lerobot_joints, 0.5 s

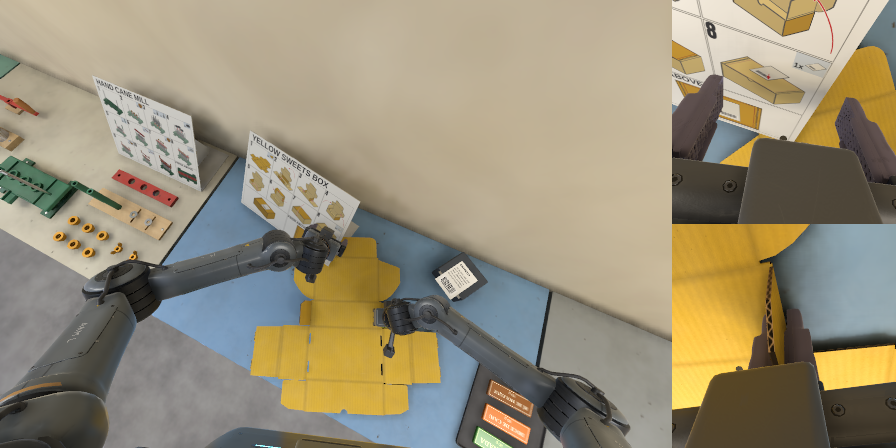R joints 13 36 -64 95 -48 -51 106, 262 -141 24, 3 8 -100, 6 -99 -8, 6. L joints 38 31 -78 99 -26 -60 84, 475 54 164, 53 -12 -84, -36 -93 -9, 94. Torso joints 717. Base. Camera 216 6 944, 36 4 -93, 10 -99 0
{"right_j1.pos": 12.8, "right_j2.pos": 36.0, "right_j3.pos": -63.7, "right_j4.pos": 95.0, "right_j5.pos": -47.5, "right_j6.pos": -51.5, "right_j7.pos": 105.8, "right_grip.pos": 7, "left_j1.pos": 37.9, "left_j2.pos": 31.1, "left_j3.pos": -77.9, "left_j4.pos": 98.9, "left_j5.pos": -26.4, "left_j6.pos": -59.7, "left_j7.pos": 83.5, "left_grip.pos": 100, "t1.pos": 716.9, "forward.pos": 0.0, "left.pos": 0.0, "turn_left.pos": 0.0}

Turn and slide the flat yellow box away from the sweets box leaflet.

{"right_j1.pos": 12.7, "right_j2.pos": 36.1, "right_j3.pos": -63.8, "right_j4.pos": 95.2, "right_j5.pos": -46.5, "right_j6.pos": -51.6, "right_j7.pos": 105.6, "right_grip.pos": 0, "left_j1.pos": 37.4, "left_j2.pos": 29.5, "left_j3.pos": -72.3, "left_j4.pos": 99.3, "left_j5.pos": -33.6, "left_j6.pos": -61.1, "left_j7.pos": 85.5, "left_grip.pos": 100, "t1.pos": 716.9, "forward.pos": 0.0, "left.pos": 0.0, "turn_left.pos": 0.0}
